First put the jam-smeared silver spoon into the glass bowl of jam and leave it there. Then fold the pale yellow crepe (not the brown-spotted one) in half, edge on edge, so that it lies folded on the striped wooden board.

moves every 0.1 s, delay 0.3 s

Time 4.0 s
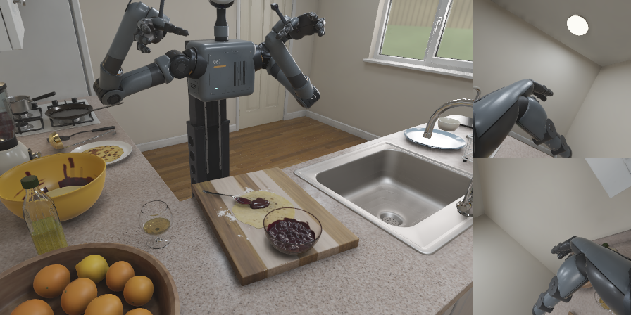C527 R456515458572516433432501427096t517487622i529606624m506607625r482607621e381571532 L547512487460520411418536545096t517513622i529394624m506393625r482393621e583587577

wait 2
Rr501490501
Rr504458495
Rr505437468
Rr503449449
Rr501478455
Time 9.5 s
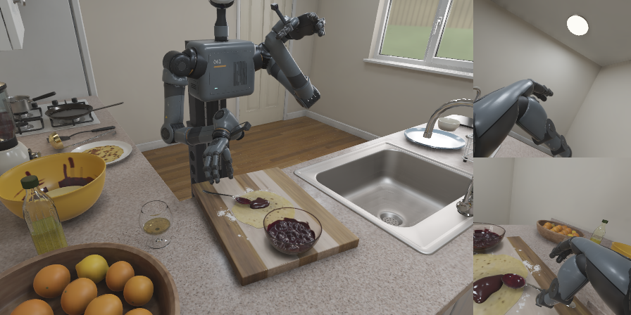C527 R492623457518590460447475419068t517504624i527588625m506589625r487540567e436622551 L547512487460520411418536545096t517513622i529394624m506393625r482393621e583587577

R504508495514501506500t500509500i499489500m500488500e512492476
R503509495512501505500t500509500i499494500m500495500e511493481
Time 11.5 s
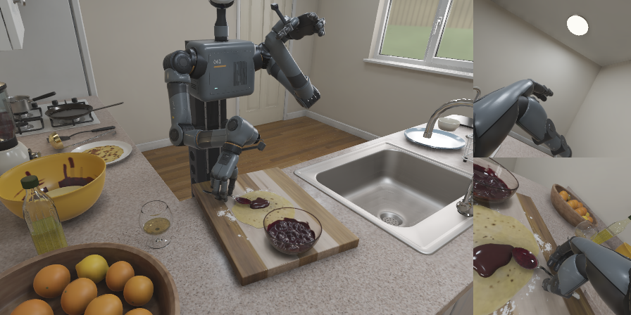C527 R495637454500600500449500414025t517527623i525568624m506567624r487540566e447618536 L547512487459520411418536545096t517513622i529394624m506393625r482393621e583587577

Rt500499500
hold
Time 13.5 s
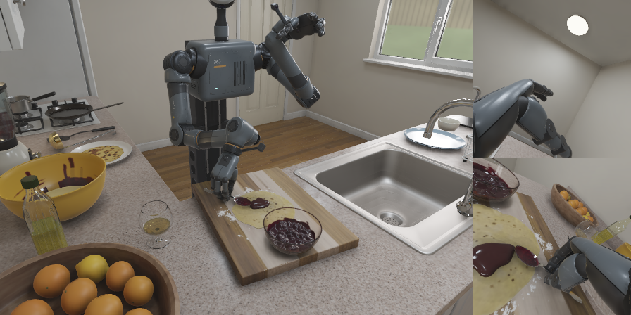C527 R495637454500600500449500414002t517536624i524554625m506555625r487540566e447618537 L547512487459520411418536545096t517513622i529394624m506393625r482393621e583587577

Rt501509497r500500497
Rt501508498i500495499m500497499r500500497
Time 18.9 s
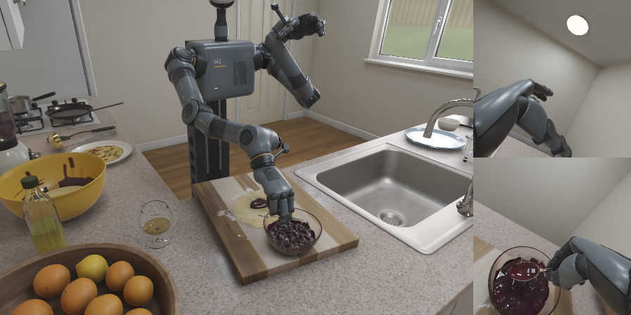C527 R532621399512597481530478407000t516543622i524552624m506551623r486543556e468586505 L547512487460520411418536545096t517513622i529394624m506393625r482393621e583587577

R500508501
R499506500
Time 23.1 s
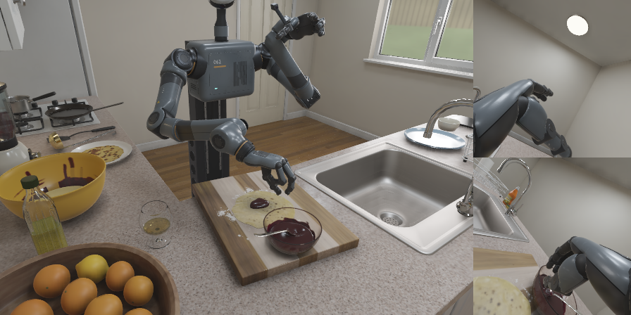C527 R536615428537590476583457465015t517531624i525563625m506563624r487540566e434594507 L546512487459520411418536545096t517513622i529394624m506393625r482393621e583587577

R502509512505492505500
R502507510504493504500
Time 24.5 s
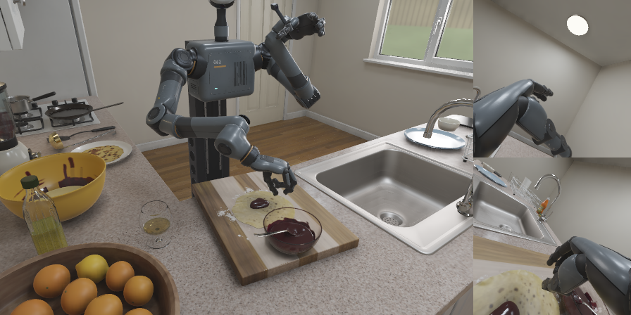C527 R537622439530595494593469482035t516514626i527584628m506548608r487540566e435591504 L547512487459520411418536545096t517513622i529394624m506393625r482393621e583587576

Rt500496499m500500495
hold
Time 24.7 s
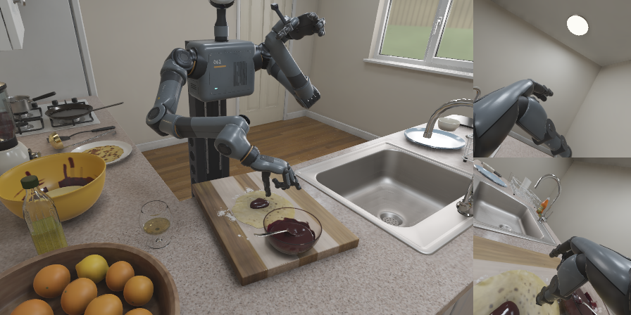C527 R537622439530595494593469482063t517493624i529602625m506544582r487540566e435591504 L547512487459520411418536545096t517513622i529394624m506393625r482393621e583587576

hold
R503504499501500503500t500511502i500496501m500500499
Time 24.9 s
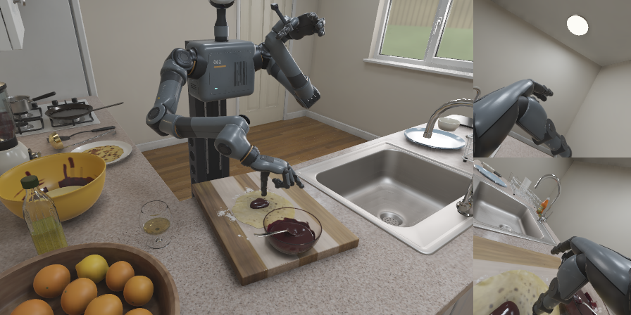C527 R537622439530595494593469482069t517488622i529605624m506543579r487540566e435591504 L547512487459520411418536545096t517513622i529394624m506393625r482393621e583587576

R506508498501500507500t500512502i499491501
R509510498501500509500t500510501i499488501
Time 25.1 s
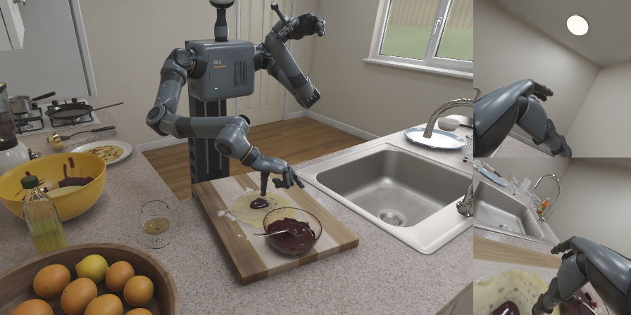C527 R537622439530595494593469482072t517487622i529605624m506544576r487540566e435591504 L547512487459520411418536545096t517513622i529394624m506393625r482393621e583587576

R510513497502500511500t500509498i499488497
R511516497502500512500t500510493i499489492
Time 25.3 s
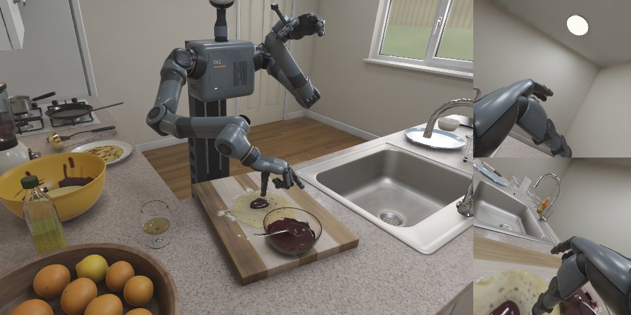C527 R538623438527596495594472482064t517493623i529602625m506544575r487540566e438590503 L546512487460520411418536545096t517513622i529394624m506393625r482393621e583587576

R511516497502500511500t500513486i499488486
R509516498502500510500t500511486i499489487
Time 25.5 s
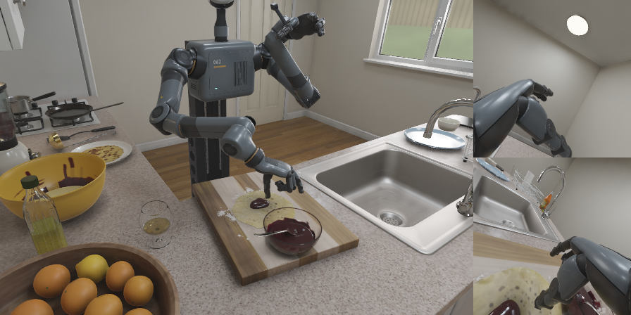C527 R540626438520598496596480482053t517499624i528593625m506544575r487540566e443588501 L546512487460520411418536545096t517513622i529394624m506393625r482393621e583587576

R507516498501500509500t500510491i499489492
R506515498500500506500t500501500i500499499
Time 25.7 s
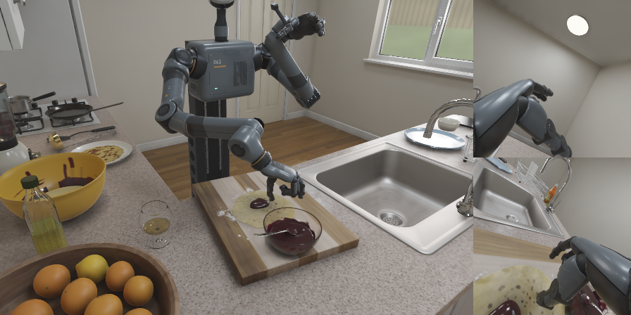C527 R543631437509600499598491482038t517509617i527582617m506544575r487540566e449585500 L547512487460520411418536545096t517513622i529394624m506393625r482393621e583587576

R505513499500500504500t500508498i499493497m500500498r500500498
R503512500500500503500t500503499i500497500m500499500r500500501
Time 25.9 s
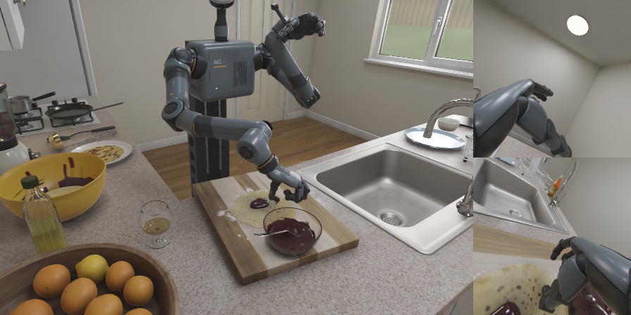C527 R544634436504600500598496481030t517515610i527577610m506544575r487540566e455584500 L547512487460520411418536545096t517513622i529394624m506393625r482393621e583587576

R501509500500500502500t500504498i499492497m500500499r500500499
R500507500t500499500i500500501m500500501r500500501
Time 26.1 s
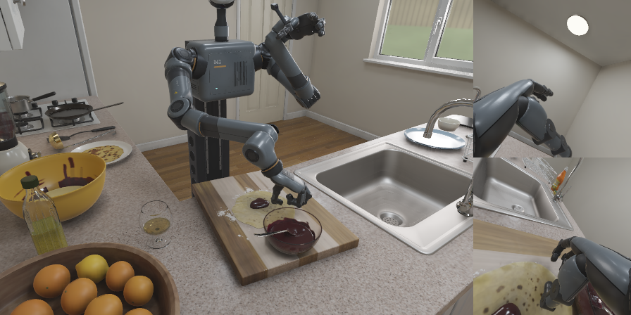C527 R545638436499600500598501482025t517517610i526574609m506544575r487540566e458583500 L547512487460520411418536545096t517513622i529394624m506393625r482393621e583587576

R500505499t500502499i500497499
R500503500t500501499i500503501
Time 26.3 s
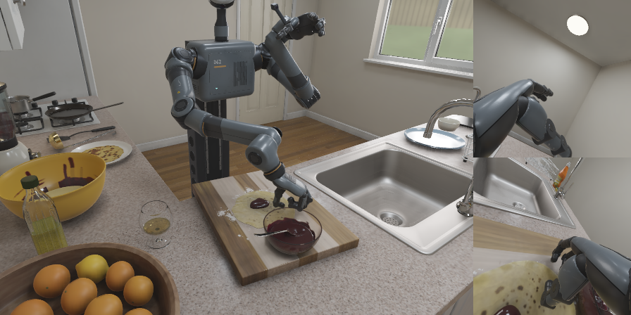C527 R545639436497600500598503482020t517521608i526571608m506543574r487540566e460583501 L547512487460520411418536545096t517513622i529394624m506393625r482393621e583587576

hold
R500500500t500499500
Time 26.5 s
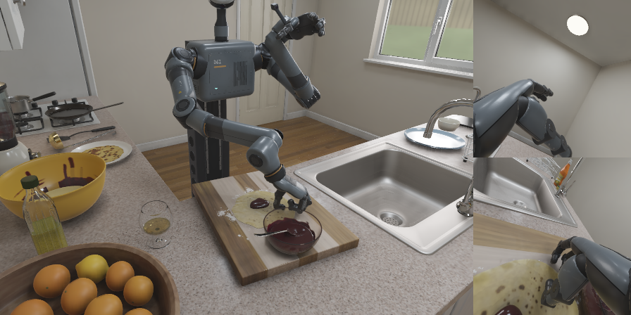C527 R545641436497600500598503482019t517521608i526569608m506544575r487540566e461583501 L547512487459520411418536545096t517513622i529394624m506393625r482393621e583587576

hold
hold
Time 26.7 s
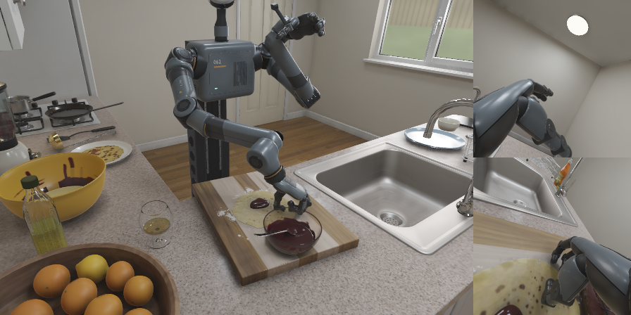C527 R545641436497600500598503482018t518522607i526569608m506544575r487540566e461583501 L547512487459520411418536545096t517513622i529394624m506393625r482393621e583587576

R500503500
R500506500
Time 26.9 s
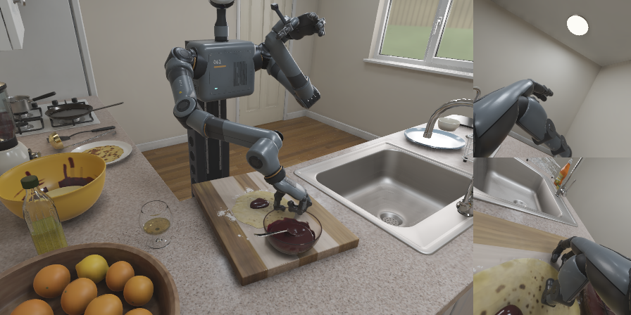C527 R545641436497600500598503482019t518522607i526571609m506544575r487540566e461583501 L547512487459520411418536545096t517513622i529394624m506393625r482393621e583587576

R500507501
R500508501
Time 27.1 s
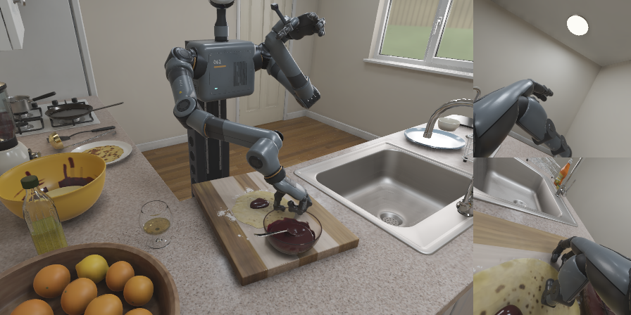C527 R545641436497600500598503482020t518521607i526571609m506544575r487540566e461583501 L547512487459520411418536545096t517513622i529394624m506393625r482393621e583587576

Rt500500501i500501501
Ri500501502
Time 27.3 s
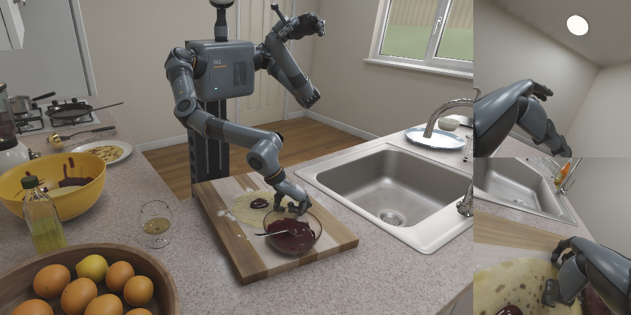C527 R545642436497600500598503481020t517521607i526571608m506544575r487540566e462583501 L546512487459520411418536545096t517513622i529394624m506393625r482393621e583587576

hold
hold
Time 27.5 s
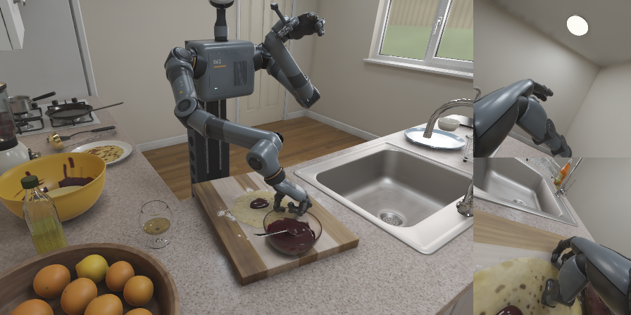C527 R545642436498600500598502481020t517521607i526570608m506544575r487540566e462583501 L546512488459520411418536545096t517513622i529394624m506393625r482393621e583587577

Ri500502502
R499507501
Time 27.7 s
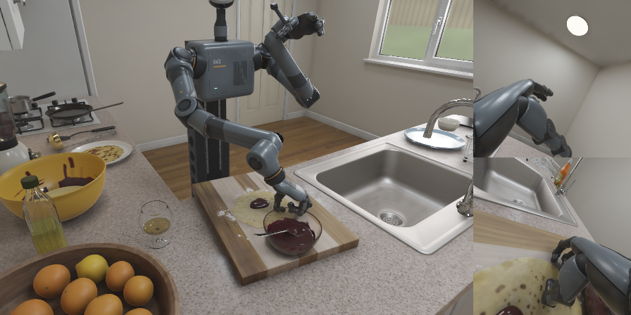C527 R545642436498600500598502481019t517521607i526570608m506544575r487540566e462583501 L546512488459520411418536545096t517513622i529394624m506393625r482393621e583587577

Ri500503502
Rt499500501
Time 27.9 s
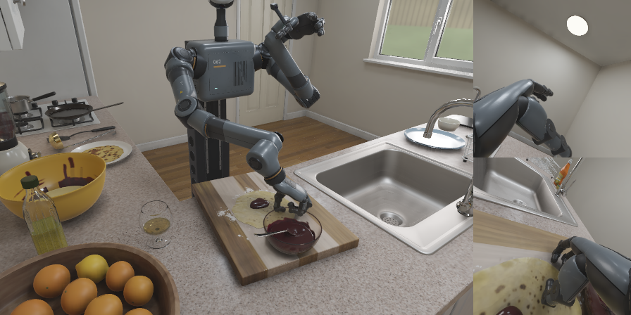C527 R545642436498600500598502481019t517521607i526570608m506544575r487540566e462583501 L546512488459520411418536545096t517513622i529394624m506393625r482393621e583587577

Rt499500502i500503503
hold
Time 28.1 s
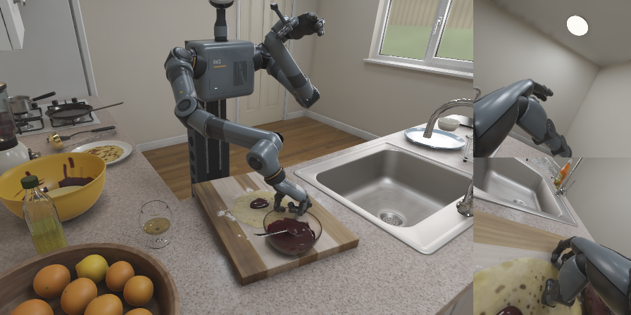C527 R545642436498600500598502481019t517522607i526570608m506544575r487540566e462583501 L546512488460520411418536545096t517513622i529394624m506393625r482393621e583587577

R499507500
Rt500499501i500504502
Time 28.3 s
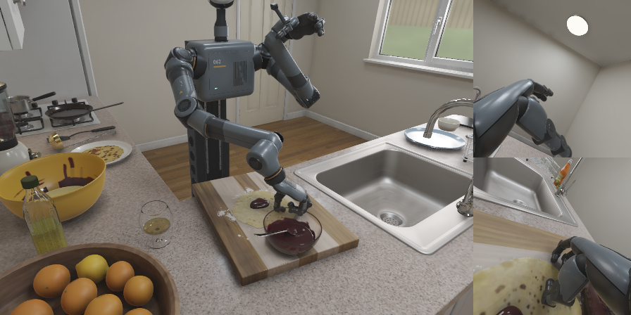C527 R545642436498600500598502481019t517522607i526570608m506544575r487540566e462583501 L546512488460520411418536545096t517513622i529394624m506393625r482393621e583587577

Rt500502500i500498501
Rt500505500i499495500
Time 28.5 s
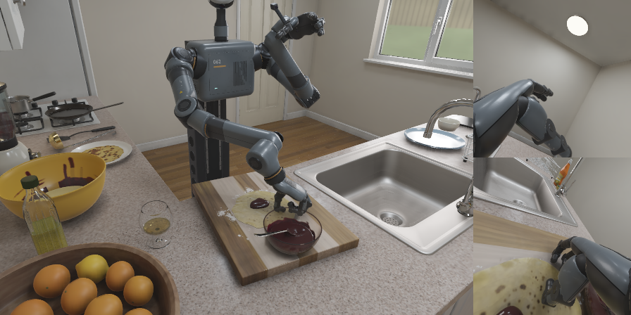C527 R545642436498600500598502481019t517522608i526570609m506544575r487540566e462583501 L546512488460520411418536545096t517513622i529394624m506393625r482393621e583587577

hold
Rt500504500i499495500
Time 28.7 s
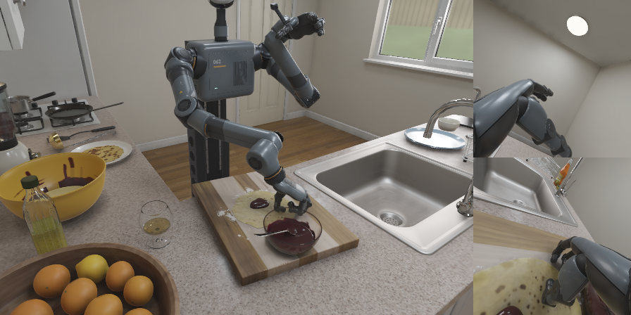C527 R545642436498600500598502481019t517522608i526570609m506544575r487540566e462583501 L546512488460520411418536545096t517513622i529394624m506393625r482393621e583587577

R498507500i499495500
hold
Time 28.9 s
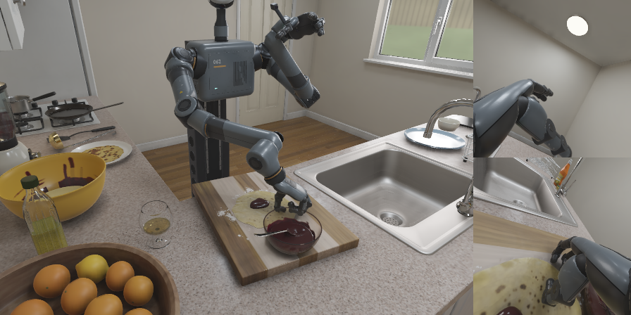C527 R546642436498600500598502482015t517524607i526567609m506544575r487540566e462583501 L546512488460520411418536545096t517513622i529394624m506393625r482393621e583587577

Rt500502501i499496501
Rt500503501i499496501
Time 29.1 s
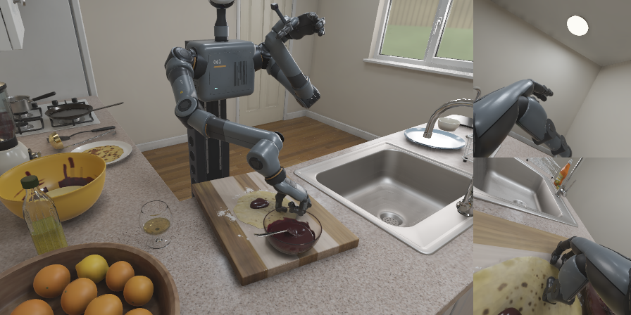C527 R546642436498600500598502482012t517526607i526565608m506544575r487540566e462583501 L547512488460520411418536545096t517513622i529394624m506393625r482393621e583587577

Rt500503501i499496501
Rt500503500i499495500
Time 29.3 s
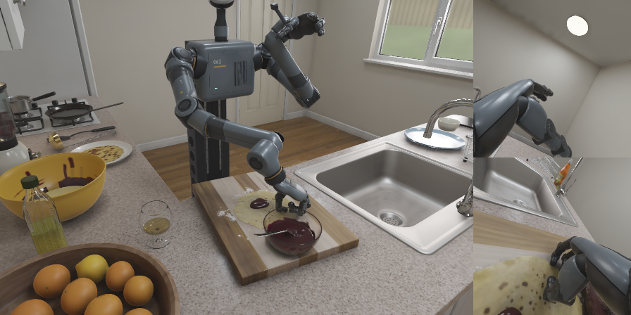C527 R546642436498600500598502482010t517527607i525562608m506544575r487540566e462583501 L546512488459520411418536545096t517513622i529394624m506393625r482393621e583587577

Rt500503500i499495500
R498507500t500503501
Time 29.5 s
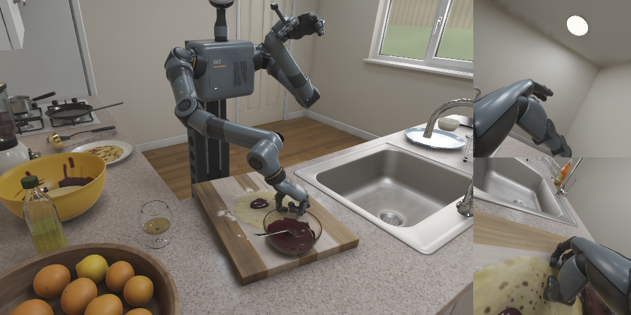C527 R546642436498600500598502482007t517529607i525560609m506544575r487540566e462583501 L546512488459520411418536545096t517513622i529394624m506393625r482393621e583587577

R498507500t500503501i499496501
Rt500503501i499496501
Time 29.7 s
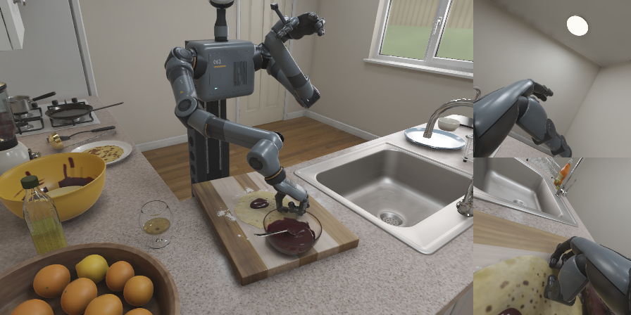C527 R546642436498600500598502482003t517531607i525556608m506544575r487540566e462583501 L546512488459520411418536545096t517513622i529394624m506393625r482393621e583587576

Rt500498501i499496500
Ri499496500
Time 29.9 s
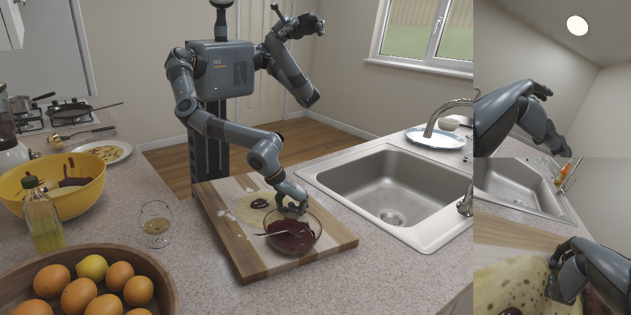C527 R546642436498600500598502482001t517532607i525554608m506544575r487540566e462583501 L546512487459520411418536545096t517513622i529394624m506393625r482393621e583587576

Ri500496499
Rt500500501i500501500
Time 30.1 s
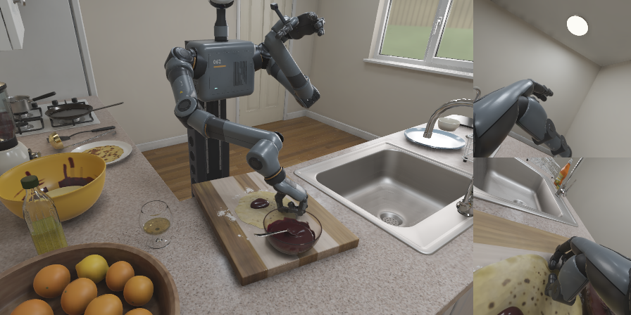C527 R546642436498600500598502482000t517533607i524552608m506544575r487540566e462583501 L546512488459520411418536545096t517513622i529394624m506393625r482393621e583587576

Rt501504500i500499499m500500498r500500499
R498507500m500500497r500500497
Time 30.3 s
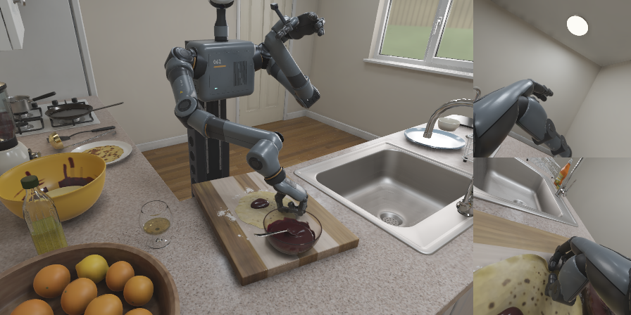C527 R546642436498600500598502482000t517532606i524550608m506544575r487540566e462583501 L546512488459520411418536545096t517513622i529394624m506393625r482393621e583587576

Rm500500497
Rm500500497r500500497
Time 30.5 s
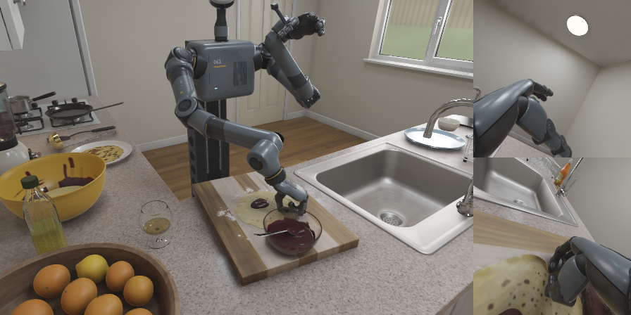C527 R546642436498600500598502482000t517532606i524550608m506544575r487540566e462583501 L546512488459520411418536545096t517513622i529394624m506393625r482393621e583587576

Rm500500497r500500497
Rm500500497
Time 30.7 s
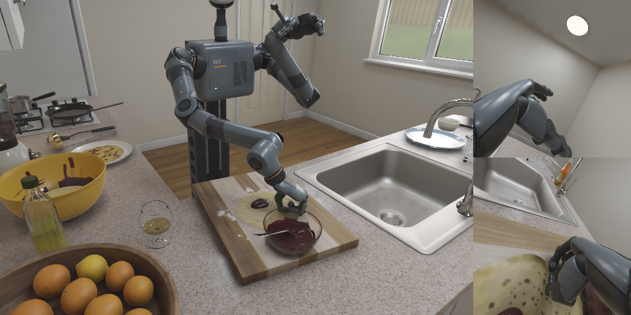C527 R545643436498600500598502482000t517533606i524550608m506544573r487540565e462583501 L546512488459520411418536545096t517513622i529394624m506393625r482393621e583587576

Rm500500497r500501498
hold
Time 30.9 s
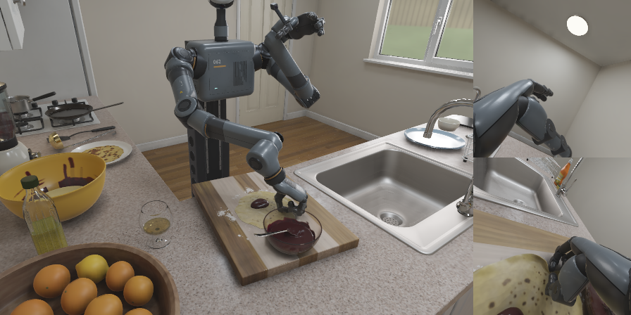C527 R545643436498600500598502482000t517533606i524550608m506544571r487540563e462583501 L546512488459520411418536545096t517513622i529394624m506393625r482393621e583587576

Rr500501499
R499504499r500501499
